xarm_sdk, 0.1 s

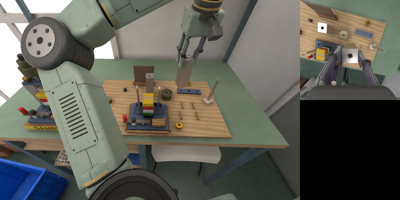R 565 -261 242, 18 -2 -98, -11 -99 0, 36. Base. Head -17 47. Camera 233 -24 454, 65 -20 -73, -30 -95 0
arm.set_servo_cartesian([565.4, -260.9, 242.3, 179.9, -10.3, -6.3])
arm.set_gripper_position(258)
base.move(0.0, 0.0, 0.0)
head.move(-17.4, 46.8)

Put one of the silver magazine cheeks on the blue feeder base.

arm.set_servo_cartesian([553.1, -221.3, 278.2, 179.8, -10.1, -12.0])
arm.set_gripper_position(9)
base.move(0.0, -0.1, 0.0)
